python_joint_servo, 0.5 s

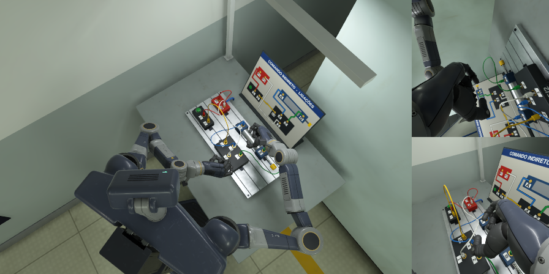R joints 55 85 -83 94 112 -49 23, 513 -86 230, -24 63 -74, 93 36 1, 22, tips 17 22 107, 17 73 107, 6 44 74, -10 40 66, -21 40 59. L joints 23 54 -92 134 4 -76 -15, 374 -56 201, 88 -4 -47, 5 100 1, 21, tips 16 -22 106, 17 -73 107, 7 -43 74, -10 -40 66, -22 -39 59. Torso joints 592. Base. Camera 40 -230 1382, 30 24 -92, 54 -84 -4
right.servo_j([0.958, 1.488, -1.453, 1.632, 1.960, -0.850, 0.396])
right.gripper.move(0.022)
right.move_thumb(0.017, 0.022, 0.107)
right.move_index(0.017, 0.073, 0.107)
right.move_middle(0.006, 0.044, 0.074)
right.move_ring(-0.010, 0.040, 0.066)
right.move_little(-0.021, 0.040, 0.059)
left.servo_j([0.396, 0.944, -1.602, 2.347, 0.066, -1.331, -0.261])
left.gripper.move(0.021)
left.move_thumb(0.016, -0.022, 0.106)
left.move_index(0.017, -0.073, 0.107)
left.move_middle(0.007, -0.043, 0.074)
left.move_ring(-0.010, -0.040, 0.066)
left.move_little(-0.022, -0.039, 0.059)
torso.move(0.592)
base.move(0.000, 0.000, 0.000)

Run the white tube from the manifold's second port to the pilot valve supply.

right.servo_j([1.387, 1.381, -1.371, 1.786, 2.142, -1.173, 0.077])
right.move_index(0.016, 0.073, 0.107)
right.move_middle(0.006, 0.044, 0.075)
right.move_ring(-0.010, 0.040, 0.065)
right.move_little(-0.022, 0.040, 0.059)
left.servo_j([0.441, 0.955, -1.647, 2.406, 0.129, -1.250, -0.303])
left.gripper.move(0.022)
left.move_thumb(0.017, -0.022, 0.106)
left.move_index(0.016, -0.073, 0.107)
left.move_little(-0.021, -0.039, 0.059)
